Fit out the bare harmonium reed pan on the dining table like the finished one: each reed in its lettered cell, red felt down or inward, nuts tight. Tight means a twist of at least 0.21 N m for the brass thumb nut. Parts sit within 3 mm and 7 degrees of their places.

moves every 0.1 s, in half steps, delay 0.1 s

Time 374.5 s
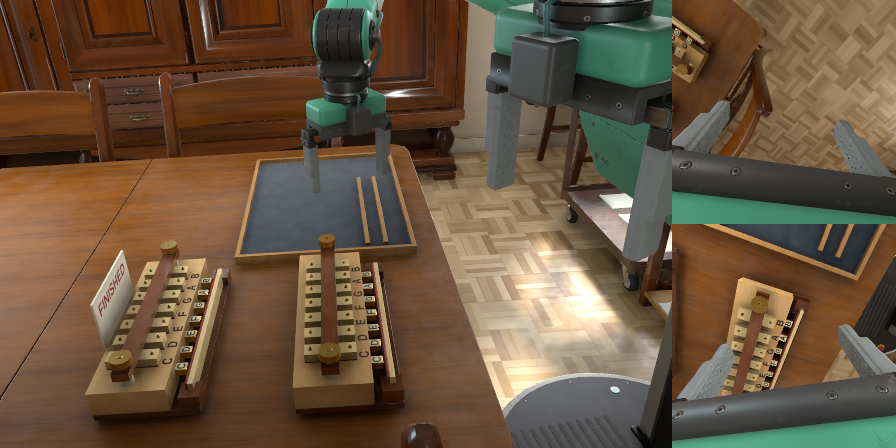C528 R499595462499600500587501549110e526512547 L535547340500600501549501413110e609531300

hold
hold
hold
hold
hold
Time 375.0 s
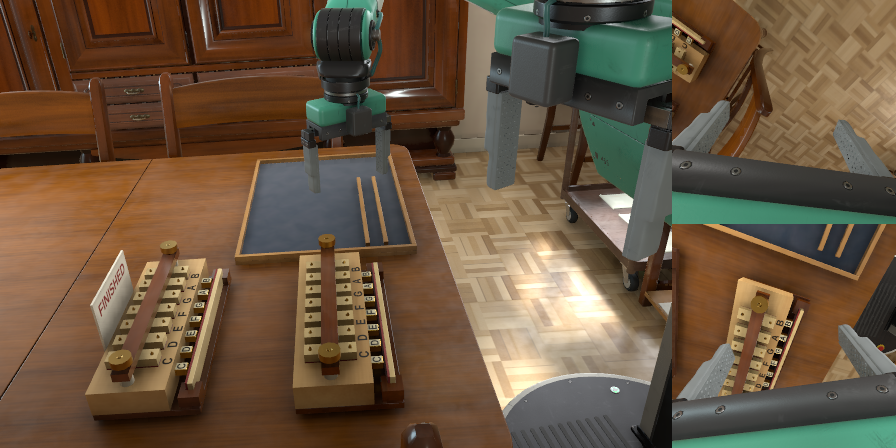C528 R499595462499600500587501549110e526512547 L535547340500600501549501413110e609531300

done
